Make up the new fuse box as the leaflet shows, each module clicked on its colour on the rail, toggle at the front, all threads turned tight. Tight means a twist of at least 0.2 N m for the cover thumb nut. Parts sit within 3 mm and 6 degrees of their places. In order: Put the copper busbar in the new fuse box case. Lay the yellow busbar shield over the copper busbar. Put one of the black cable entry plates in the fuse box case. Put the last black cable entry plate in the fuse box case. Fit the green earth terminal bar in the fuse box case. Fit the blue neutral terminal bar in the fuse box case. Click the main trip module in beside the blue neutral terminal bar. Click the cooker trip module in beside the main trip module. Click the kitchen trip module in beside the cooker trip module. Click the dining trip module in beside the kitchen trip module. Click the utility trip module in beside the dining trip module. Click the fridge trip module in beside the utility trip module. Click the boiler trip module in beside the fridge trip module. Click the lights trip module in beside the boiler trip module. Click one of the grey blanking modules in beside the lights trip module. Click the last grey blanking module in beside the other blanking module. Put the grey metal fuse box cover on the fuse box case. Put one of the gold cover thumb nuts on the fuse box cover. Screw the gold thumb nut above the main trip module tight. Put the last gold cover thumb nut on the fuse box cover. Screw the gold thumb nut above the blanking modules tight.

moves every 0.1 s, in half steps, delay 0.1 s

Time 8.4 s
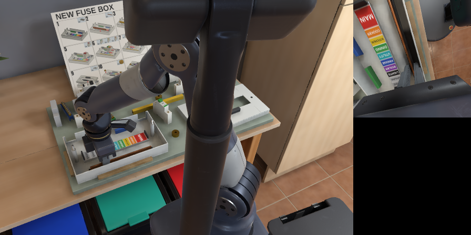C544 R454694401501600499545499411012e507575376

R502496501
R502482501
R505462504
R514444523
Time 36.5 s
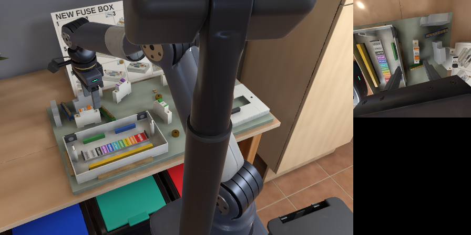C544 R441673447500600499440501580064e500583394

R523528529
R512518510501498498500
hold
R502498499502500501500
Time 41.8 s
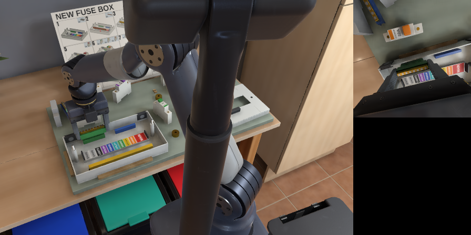C544 R441689426500600499589500545079e498581387

R502514499
R502514499
R502514499
R502516501
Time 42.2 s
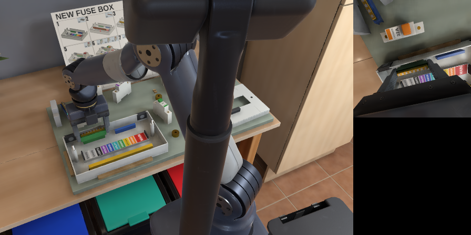C544 R441692426500600499589500545079e497582388

R502518499
R502522499
hold
hold
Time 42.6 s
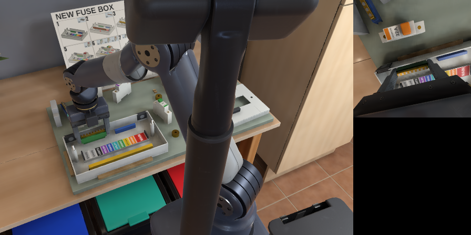C544 R441693426500600500589500545079e496583389

R502512499
R502504499
R502498501
R502494501
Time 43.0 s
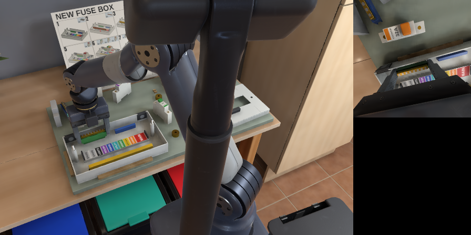C544 R441693426500600500589500545079e497583389

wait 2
R502496499
R502498499500500500510
R502500499500500500509
hold
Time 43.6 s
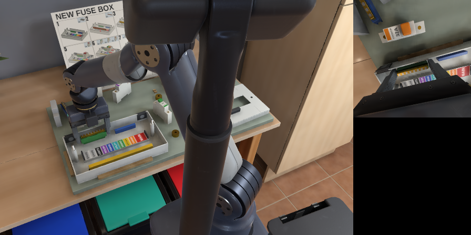C544 R441693426500600500589500545088e497583389

hold
R502496501
R502482501
R502462501
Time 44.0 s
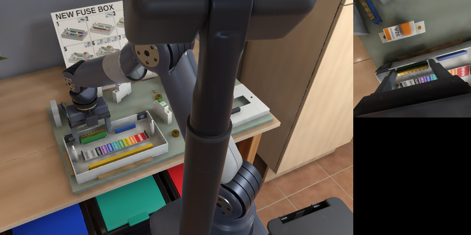C544 R441693426500600500589500545088e497583389

R502432501499502502500
R496412505499510502505
R475420530500542500500
R449442556498576499500
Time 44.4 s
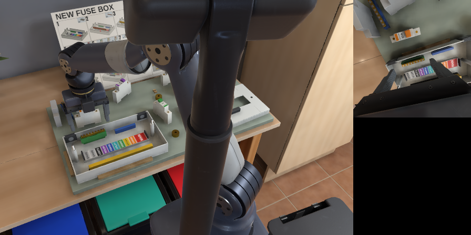C544 R440680427499600500591501542093e502579385

R436462569498592499500
R433472572500596500500
R436484571500596500500
R436496571500596500500
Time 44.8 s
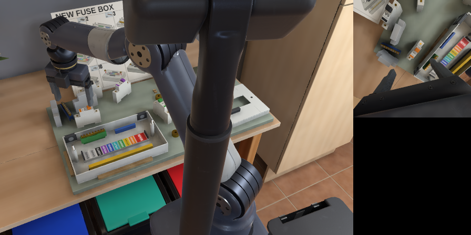C544 R425669443500600499596500471093e493586393

R439516568500590500500
R448532558500578500500
R469540537501550502500
R487540515501522502500
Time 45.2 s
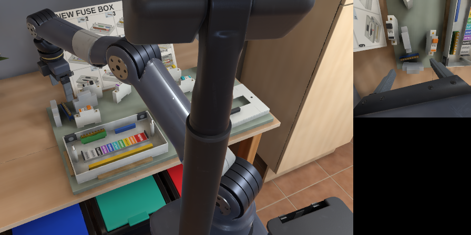C544 R413674456501600498561498421093e480603405

R499524502
hold
hold
hold
R502528499
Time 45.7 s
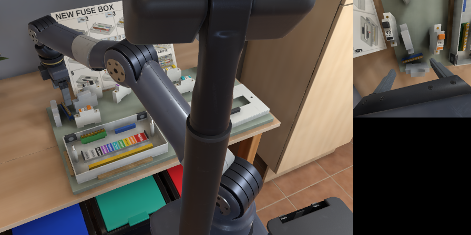C544 R412678457500600499557499418093e478606406

R502556499
R502570499501500498500
R502566499
R502552499
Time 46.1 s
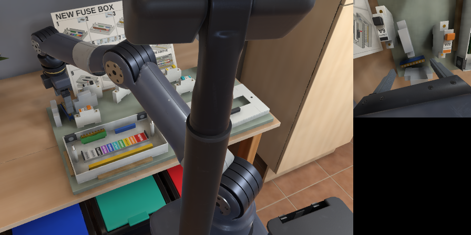C544 R412688457500600499557499418093e477609407

R504530499
R504512499
R502502499
hold
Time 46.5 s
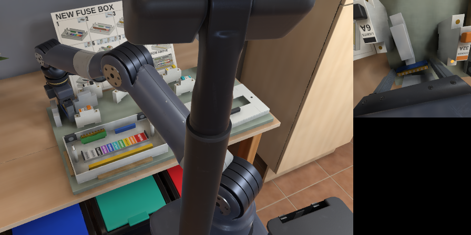C544 R412697457501600499557499418093e476611408

R502498499500500500460
R502498499500500500460
R502498499500500500460
R502498499502500501460
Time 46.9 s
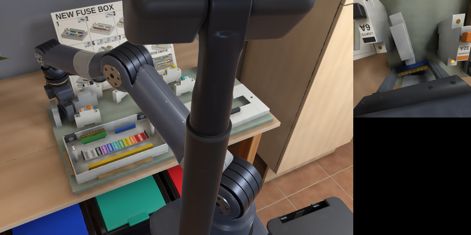C544 R412697457501600499557499418080e476611408

R502498499502500501490
R502498499500500500490
R502498499500500500490
hold
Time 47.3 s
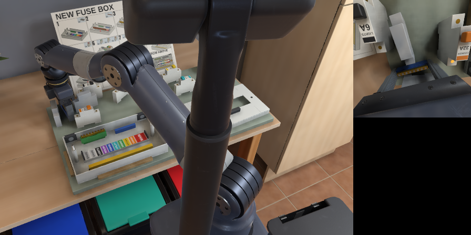C544 R412697457501600500557499418079e476611408

hold
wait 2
R502472499
R504442499499498502500
R516410494499488502500
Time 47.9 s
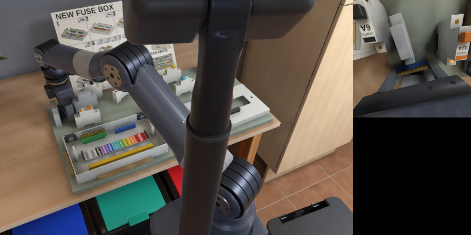C544 R412695457501600500557499418079e476610408

R535396487500476500500
R565408477500452500500
R595432467498428499500
R613464460499412498500
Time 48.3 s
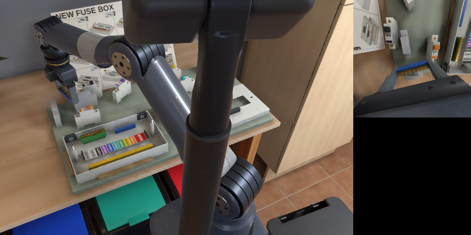C544 R419675455500600500572500431079e484598403

R618492457501408498500
R618518457500408500500
R618534457498408499500
R607552460499416498500
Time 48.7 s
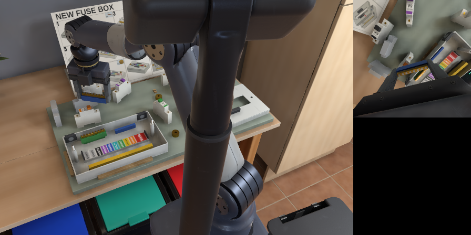C544 R444673446500600500600500492079e502581393

R591562466501428498500
R560558480501454498500
R530548490500478500500
R511528497
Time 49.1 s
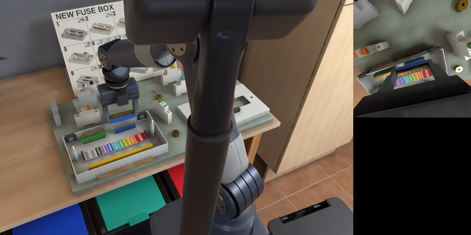C544 R462683439500600500592500540079e511577389

R504508499500498500500
hold
hold
hold
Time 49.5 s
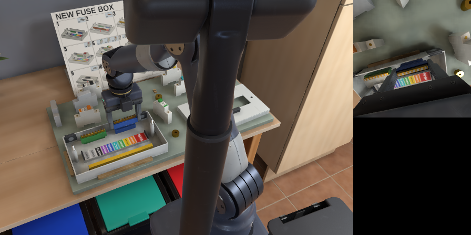C544 R464689438500600500589500545079e510577390

R501498498
R498500499
hold
hold
hold
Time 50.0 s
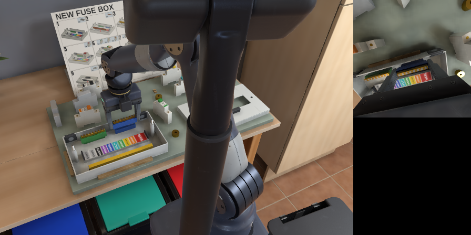C544 R464689438500600500589500545079e510578390

R502506499
R502514499
R502514499
R502512499
R502514499
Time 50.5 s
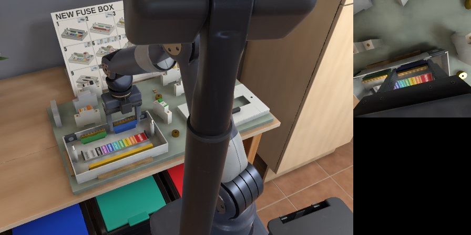C544 R464691438500600499589500545079e509578391

R502518501
R502518501
R500522500
R500524500
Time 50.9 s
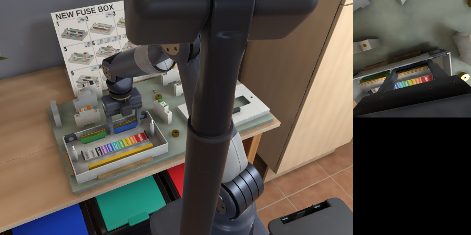C544 R464693438500600500589500545079e508579392

hold
hold
R502512499
R502504499
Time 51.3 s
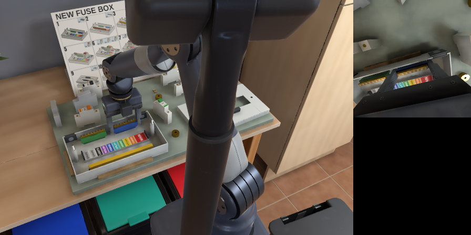C544 R464693438500600500589500545079e508579392

R502498499
R502494499
R502492499
hold
hold
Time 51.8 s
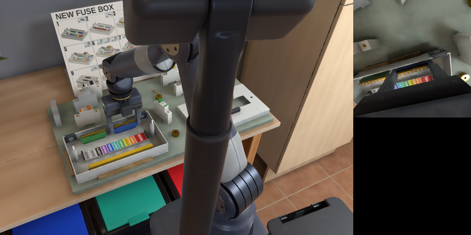C544 R464693438500600500589500545079e508579391

R502496499
R502498499500500500510
R502500499500500500509
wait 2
R502496501
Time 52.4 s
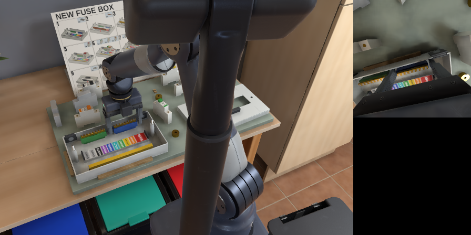C544 R464693438500600500589500545088e508579392

R502480501
R502462501
R509434507500502500500
R519416520
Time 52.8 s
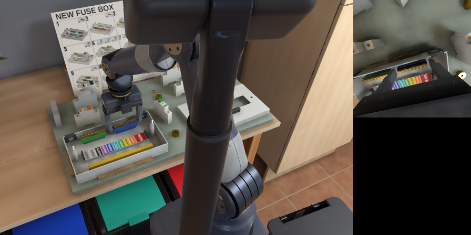C544 R464689438500600500589500545088e510578390

R545432546500504500500
R570456574500508500471
R583474588500508500500
R586484591500508500500
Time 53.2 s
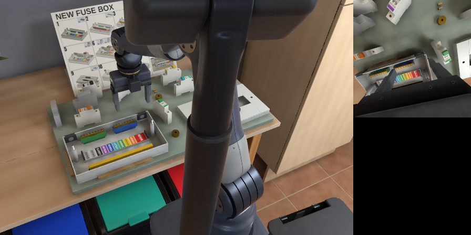C544 R473675448500600500591500542086e517575388

R584490591500508500500
R582492590501510498500
R584494591501510498500
R587498589501508498500
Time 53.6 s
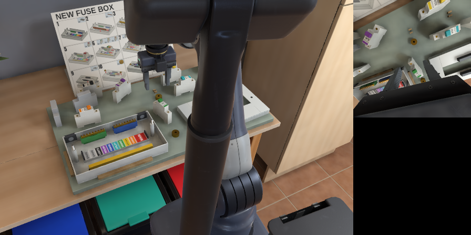C544 R489672465499600499593501537059e521578397

R585500589501508498500
R584500591500510500500
R582502590502510501500
R583502588502508499500
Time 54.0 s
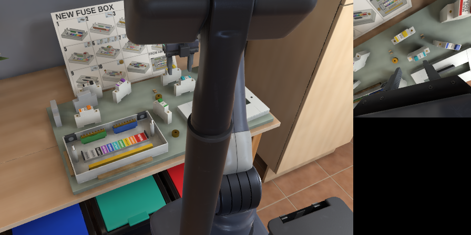C544 R509672488500600499596501529059e526584411

R581504588501508498500
R582508590500508500500
R580512585502508501500
R574512577502508499500
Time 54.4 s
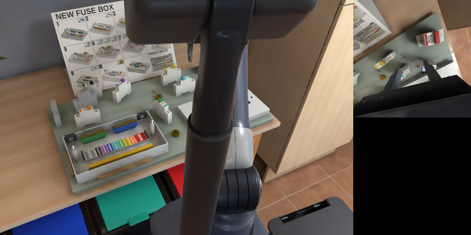C544 R527673508500600499597501523059e533596426

R556512558502506499500
R537512538500504500500
R518504518
hold
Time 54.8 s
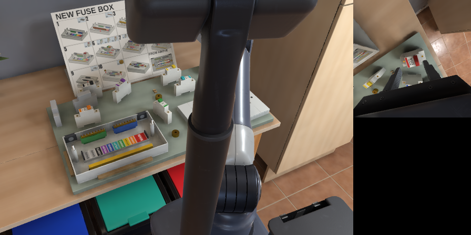C544 R540676521500600499598501519059e538610437

R501498498502500499500
hold
hold
hold
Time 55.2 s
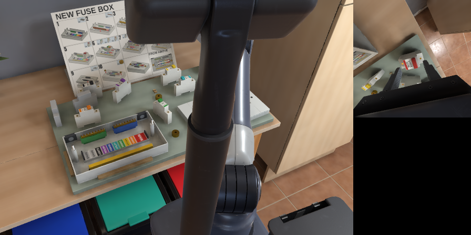C544 R541676522500600500598500519059e539610438

hold
R499498498
hold
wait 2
R498524499
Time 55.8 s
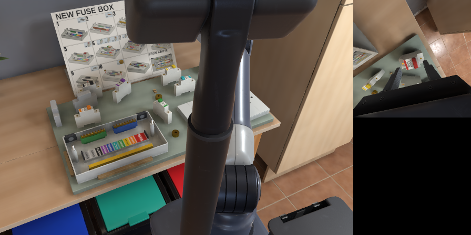C544 R540676522500600500598500519059e538610438

R498546499
R499546498501500502500
R501528498
R501512498
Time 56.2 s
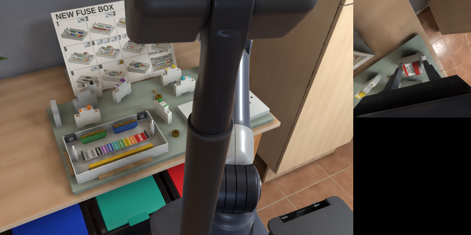C544 R540684522499600500598501519059e538611439

hold
hold
R501498498500500500460
R501498498500500500460
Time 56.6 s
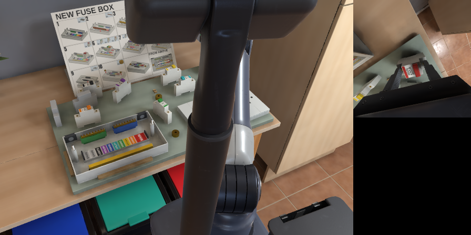C544 R540686522499600500598501519058e539612439

R501498498500500500460
R501498498500500500460
R501498498500500500490
R501498498500500500490
R501498498501500498490
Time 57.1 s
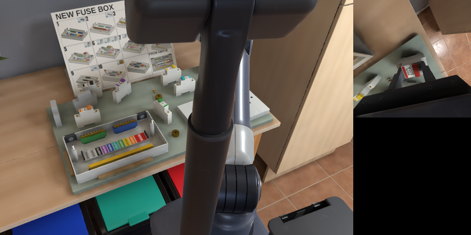C544 R540686522499600500598501519044e539612439

hold
hold
R501498498500500500500
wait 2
R501474498
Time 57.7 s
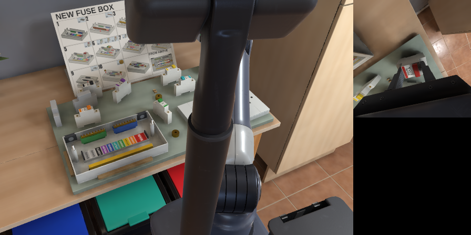C544 R540686522499600500598501519044e538612439

R497450495
R489422480500506500500
R476410460500514500500
R455422431500526500500
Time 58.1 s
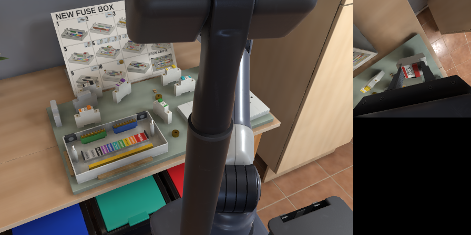C544 R540679522500600500598500518044e538608436

R438446405500536500500
R429464392500542500500
R428472390500544500500
R428480390498542501500
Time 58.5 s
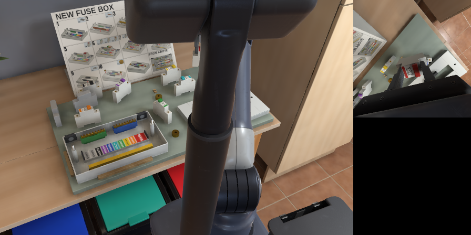C544 R527664503500600501600500492044e533589419

R428484390498542501500
R430486390500544500500
R428488390500544500500
R428490390499542502500
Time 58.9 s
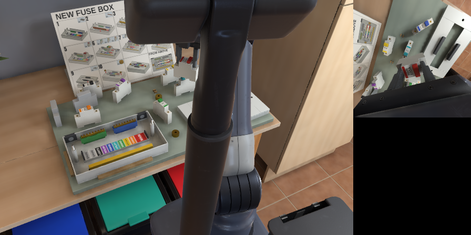C544 R513661482500600500593500464044e528577399

R426494389499542502500
R426496389499544502500
R428500390498544501500
R427508392498544501500
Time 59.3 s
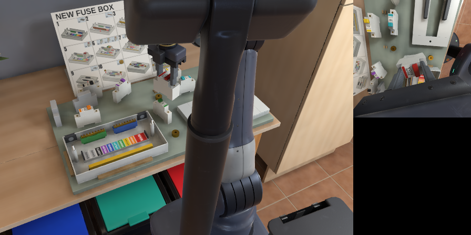C544 R494660455500600500574500432044e527572382

R430518397500542500500
R442544413500534500500
R457566438498524501500
R476570466498514501500
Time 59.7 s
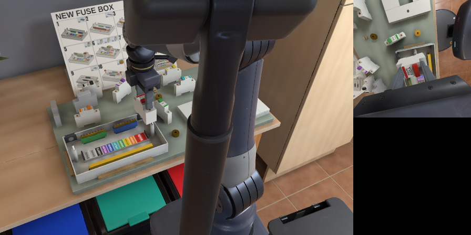C544 R481663435501600500552500415044e527570373

R493560490
R500534500
hold
hold
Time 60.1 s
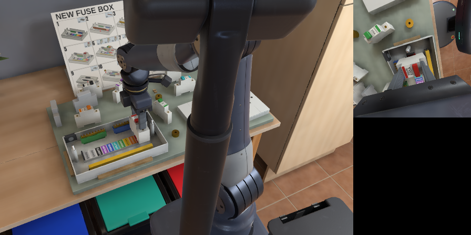C544 R477678428501600499545499411044e523571377

hold
hold
R502498501
hold
R504498501
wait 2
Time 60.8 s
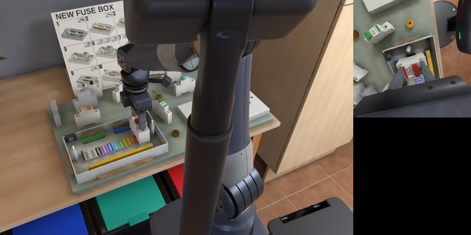C544 R477678429501600499545499411044e523571377

hold
R501506498
R501514498
R502516499
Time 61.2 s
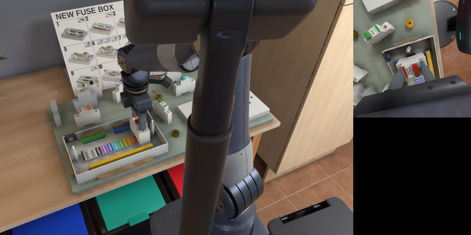C544 R477679428501600499545499411044e523571377

R502514501
R502512499
R502512499
R502512501
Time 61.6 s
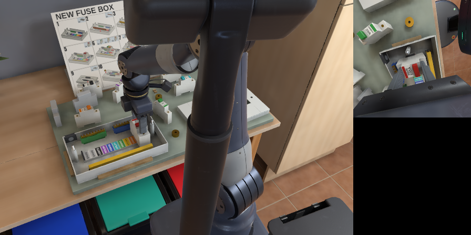C544 R477682428501600499545499411044e521572379

R502516501
R502518501
R502520501
R502518501
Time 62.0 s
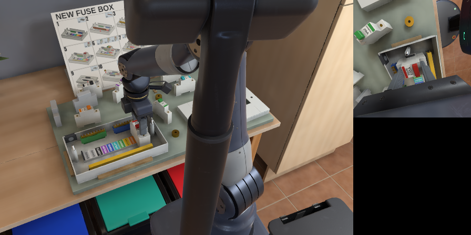C544 R477684428501600499545499411044e521572379

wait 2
R502510501
R502502501
R502500501
R502500501500500500510
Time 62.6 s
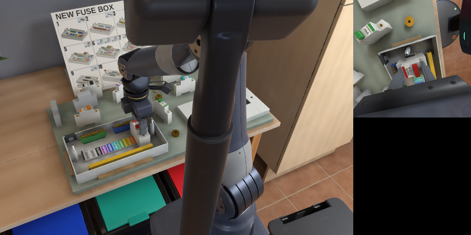C544 R477684428501600500545499411044e521572379

R502500501500500500509
hold
hold
R501498498
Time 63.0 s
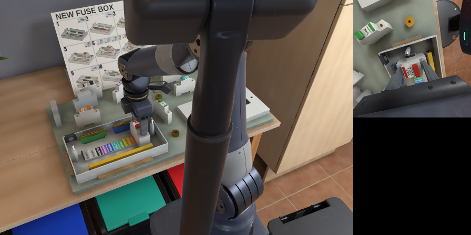C544 R477684428501600500545499411053e521572379

R501484498
R500464500
R498436501500496500500
R486422506500484500500
